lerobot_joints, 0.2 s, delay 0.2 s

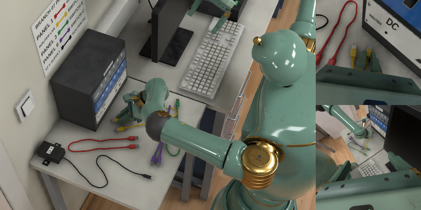R joints 6 103 13 120 -60 65 -60, 417 -277 307, 30 67 -67, 91 -41 0, 110. L joints 94 -2 -122 71 -151 90 94, 603 55 16, 58 36 -73, 53 -85 0, 13. Torso joints 327. Base. Camera 72 948 1526, 23 -54 -81, -92 -40 1
{"right_j1.pos": 6.3, "right_j2.pos": 103.0, "right_j3.pos": 12.8, "right_j4.pos": 119.8, "right_j5.pos": -60.4, "right_j6.pos": 64.5, "right_j7.pos": -59.9, "right_grip.pos": 100, "left_j1.pos": 94.3, "left_j2.pos": -1.9, "left_j3.pos": -122.3, "left_j4.pos": 70.7, "left_j5.pos": -151.3, "left_j6.pos": 90.0, "left_j7.pos": 94.0, "left_grip.pos": 12, "t1.pos": 326.7, "forward.pos": 0.0, "left.pos": 0.0, "turn_left.pos": 0.0}

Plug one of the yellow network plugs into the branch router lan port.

{"right_j1.pos": 6.8, "right_j2.pos": 102.8, "right_j3.pos": 12.6, "right_j4.pos": 119.9, "right_j5.pos": -60.6, "right_j6.pos": 64.8, "right_j7.pos": -59.8, "right_grip.pos": 100, "left_j1.pos": 97.5, "left_j2.pos": -0.8, "left_j3.pos": -121.6, "left_j4.pos": 74.4, "left_j5.pos": -150.3, "left_j6.pos": 91.0, "left_j7.pos": 92.4, "left_grip.pos": 0, "t1.pos": 326.5, "forward.pos": -0.1, "left.pos": 0.1, "turn_left.pos": 0.0}
